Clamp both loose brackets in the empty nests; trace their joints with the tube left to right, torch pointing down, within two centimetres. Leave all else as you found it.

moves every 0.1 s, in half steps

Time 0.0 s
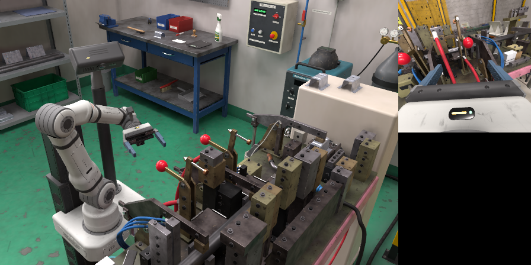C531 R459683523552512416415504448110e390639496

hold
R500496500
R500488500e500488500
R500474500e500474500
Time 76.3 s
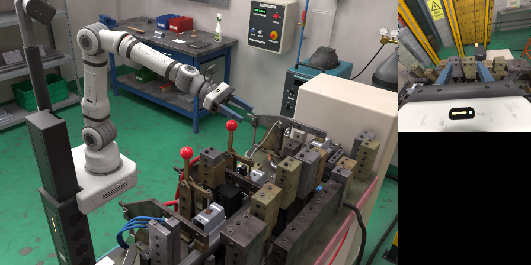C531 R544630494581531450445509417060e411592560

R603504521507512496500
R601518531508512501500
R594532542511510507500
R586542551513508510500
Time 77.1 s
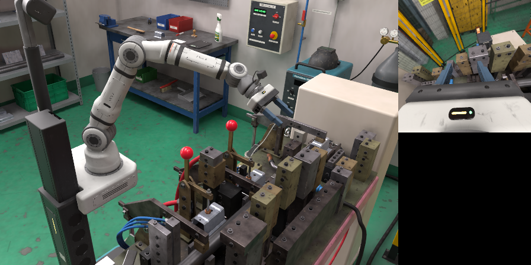C531 R579646514570548447434515426060e445602558

R555558576511502514500
R551558580511502514500
R545562582511500514500
R541566581511498514500
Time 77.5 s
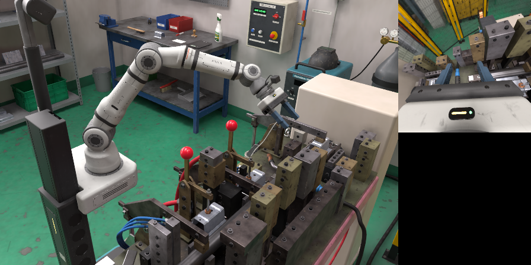C531 R589657529565558450432514428060e458609562

R538572575510498512500
R538580568509498511500
R535588554506498508500
R534596542505498506500
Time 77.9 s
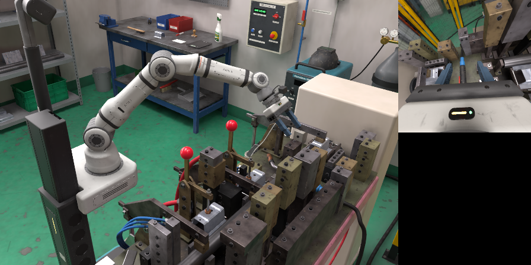C531 R597676544560566455432513428060e469618567

R534600529
R535602518
R536602512
R535602510
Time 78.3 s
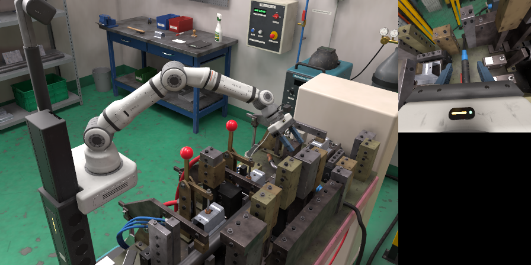C531 R605698548559567456432513428060e479629569

R535600510
R533594509
R526574507500500500500
R518552506
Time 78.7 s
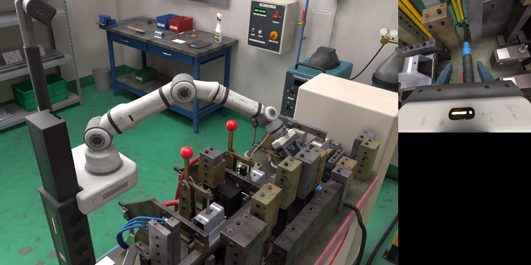C531 R611715550559567456432513428060e488642570

R508526504
hold
R500500500
hold
R502502499500500500487
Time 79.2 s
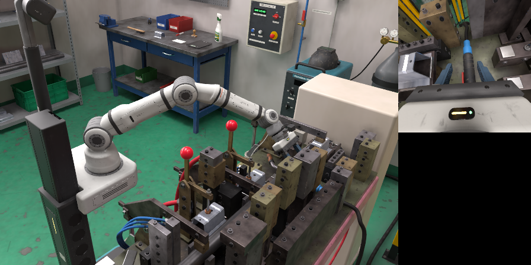C531 R612718550559567456432513428060e490645570

R511512488
R523524478
R536540465
R544550459
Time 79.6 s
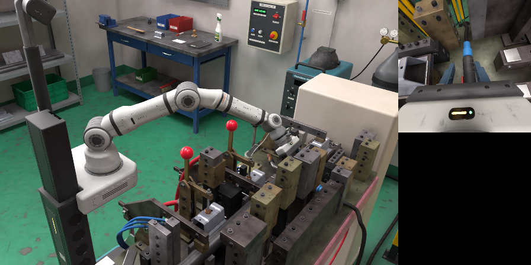C531 R616722546559567456432513428047e493652569

R539554463500498500500
R532550473
R520542483
R512534490
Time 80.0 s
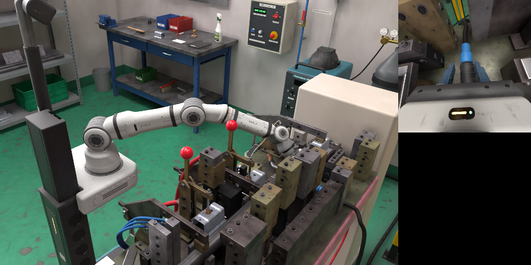C531 R623733540559568456432513428047e498667565

R508526494
R506524495
R503512497
R500504500
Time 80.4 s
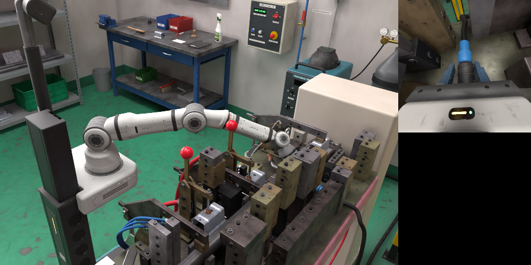C531 R624738539559568456432513428047e499672565

hold
hold
R500500500
R500502500
hold
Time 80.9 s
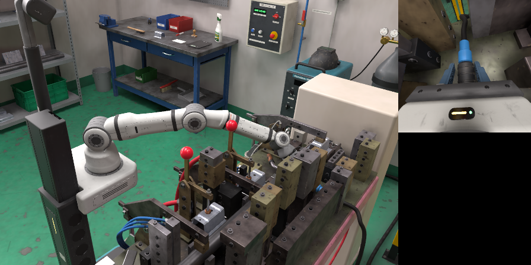C531 R624738539560567456432513428047e499672565

hold
hold
R499500498500500500460
R500500500500500500460
R500500500500500500460
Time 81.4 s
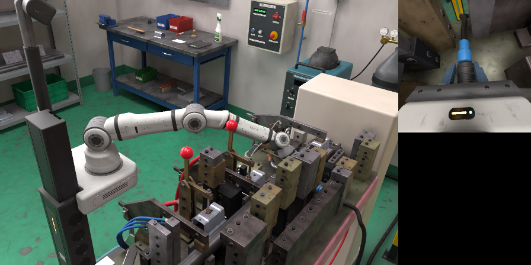C531 R624738539560567456432513428037e500672565

R500498503500500500463
R500496503
R500482503
R498462501499500498500
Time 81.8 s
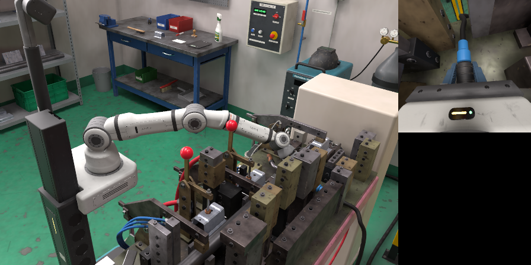C531 R624738539559567456432513428037e499672565

R497440500492500496500
R495422497485500494500
R495408497480498491500
R490396500478498489500
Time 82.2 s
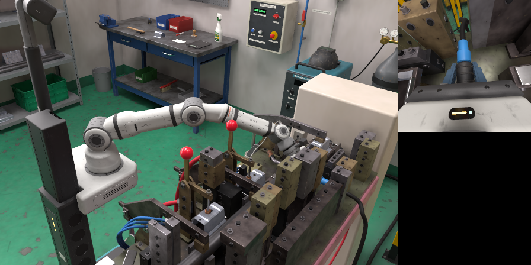C531 R624726538562562451433508426037e497664566

R488390502479496487500
R493386501479492487500
R503394495484482487500
R512404490491474489500
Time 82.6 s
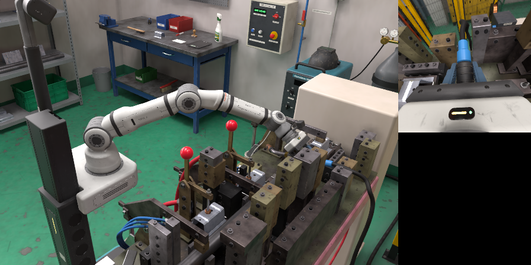C531 R623705538569550449439504421037e492650567

R514416483495470488500
R516422482497468487500
R513424484496468485500
R509420485496468485500
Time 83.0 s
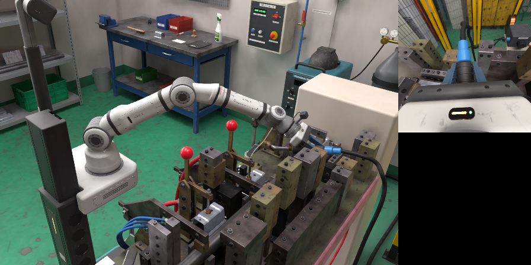C531 R627691535582545465458506409037e487641560

R504416486494468484500
R501410486493468479500
R499408486492468478500
R496402485492468478500
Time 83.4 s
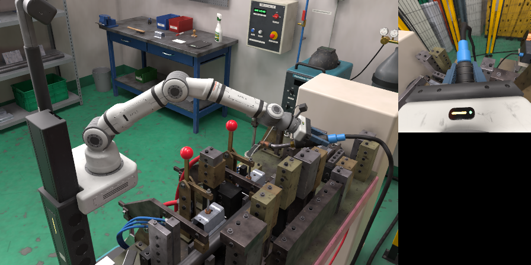C531 R626676532592536484480506402037e481632554

R493398485491470476500
R490394485490472475500
R487396487490474472500
R481406490490476472500
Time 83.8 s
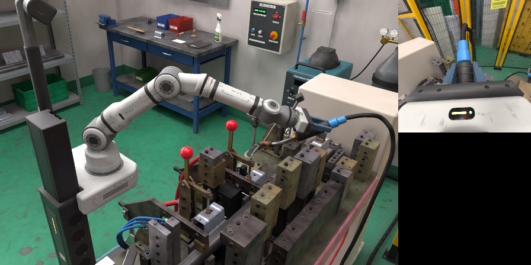C531 R623659530597523501501502400037e476626549

R482424491491482476500
R485444494493486482500
R492466499497492487500
R497480500
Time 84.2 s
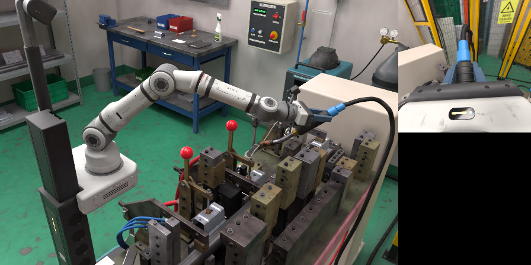C531 R620649529598515509510497401037e472623546

hold
R498488501498498488500
hold
R498486501498496488500
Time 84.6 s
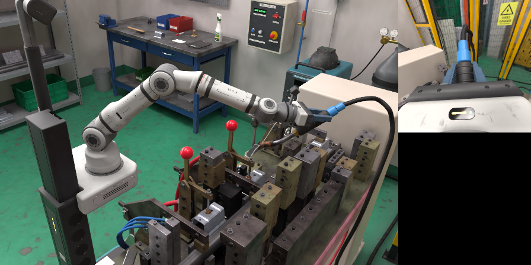C531 R620649529599513509510497401037e472623547

hold
R499488498
R499488498498498491500
R496486501498496488500
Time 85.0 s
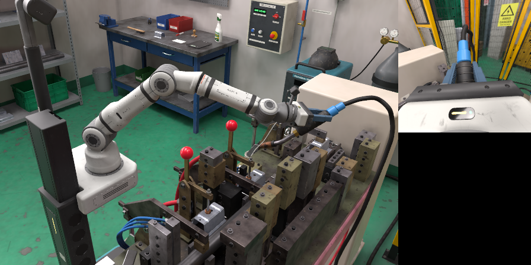C531 R620649529599512510511496401037e473624546

R488478502497492487500
R482470500497488484500
R473460499498484481500
R469454500498480478500
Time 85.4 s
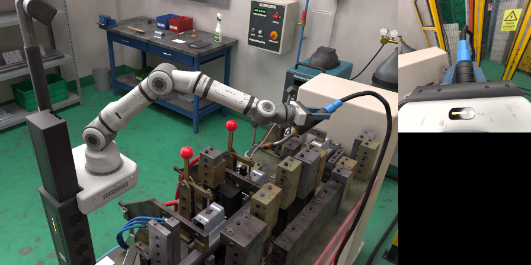C531 R617646529598507516517495402037e471622545

R463450502497476477500
R461450503495476475500
R460450502496474473500
R459452503496474473500
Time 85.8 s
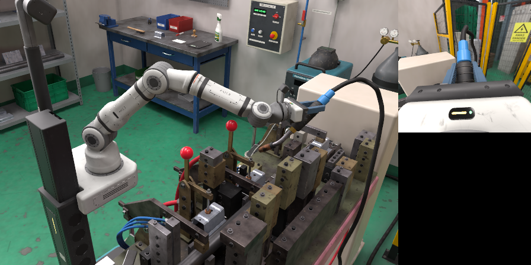C531 R610638529595497531531490405037e467620542

R459458503497474474500
R458462506497474474500
R458466506497474474500
R458470506498472473500
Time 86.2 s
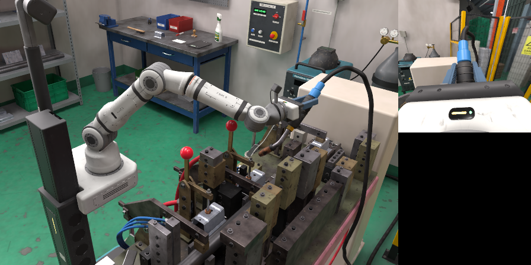C531 R602633530588488546544483412037e465619538

R457474504500472474500
R458480506500474474500
R457482507497474474500
R455486509497472474500
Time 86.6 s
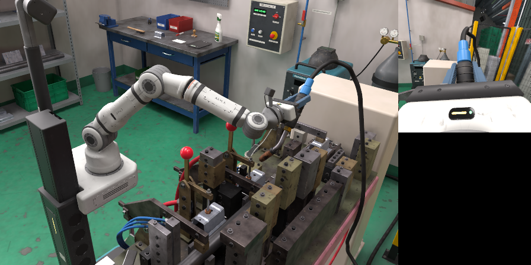C531 R594631530578481559555476420037e465620534

R455488509500472474500
R457490507500472474500
R455492509500472474500
R455492509500472474500
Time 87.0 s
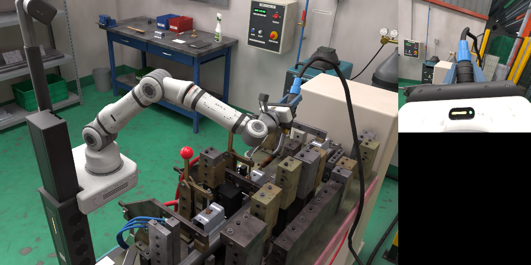C531 R586631530566476571564468430037e466623531

R454492507500472474500
R454492507500470474500
R455492509502470475500
R459490510505470475500
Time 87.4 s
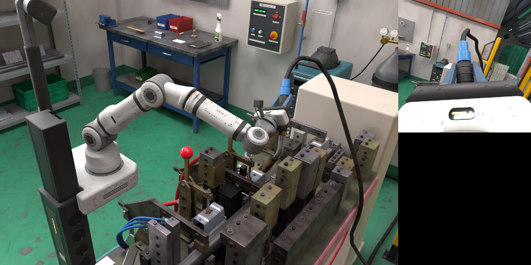C531 R578633531552473581570460441037e468626528

R463488512508472475500
R468488511509474477500
R471486511513476479500
R473486512515478480500
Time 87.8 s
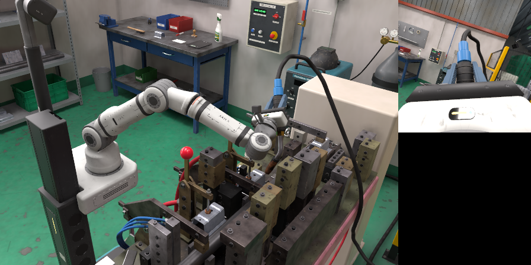C531 R573633532540466585574457448037e470630526

R478484511513480481500
R482484510510482481500
R485486507
hold
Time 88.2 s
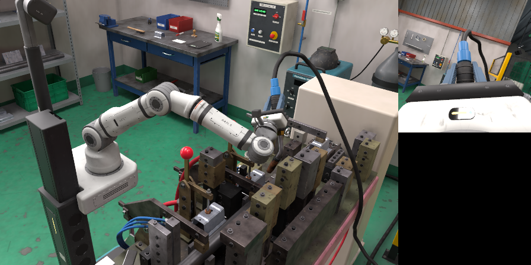C531 R572633532533460585575456450037e472632526

hold
hold
R489504506504494486500
R487520506502494483500
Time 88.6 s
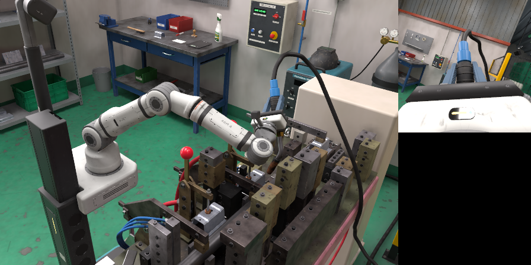C531 R571635532534460585574455449037e472632526

R484528508500494484500
R483526514498492488500
R483524520498490491500
R485522523498488494500
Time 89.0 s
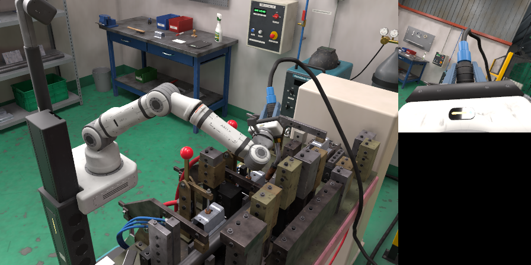C531 R569642534533462586573453451037e472633526

R488518517
R492514512
R492512506501492492500
R494510505
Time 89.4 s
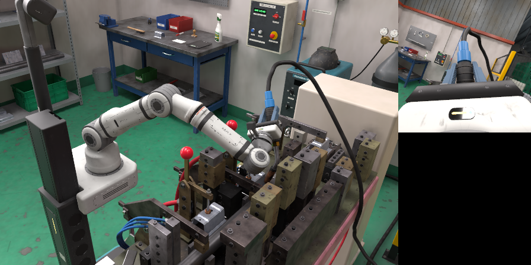C531 R569646535532462587574452453037e473634526

R494504505
R495504504
hold
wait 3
R498498501
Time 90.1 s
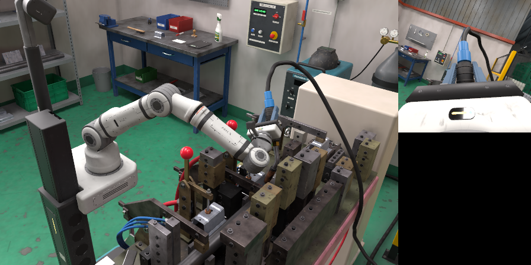C531 R569646536532463587574452453037e473634526

R500494503
R499490506
R499486508
R499482508
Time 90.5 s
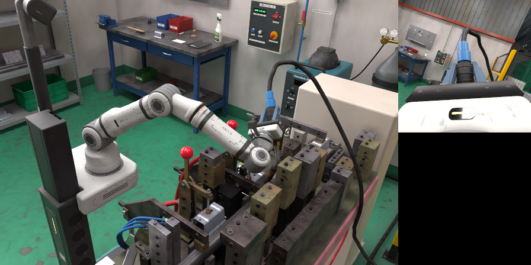C531 R570646536532463587574453453037e473634526

R500480510
R498484510
R494488508499496493500
R494492508496496495500
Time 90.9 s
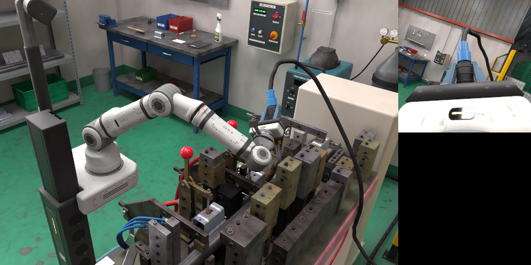C531 R571645536533464587574453452037e474634526

R492494506495496494500
R494496505495496494500
R494498505496496495500
R494496508496496495500
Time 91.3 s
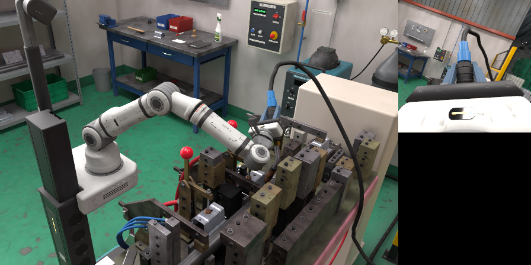C531 R571646537536468588574452453037e473632527

R494496508496496495500
R495494507493496495500
R494496505495496497500
R494496505496496495500
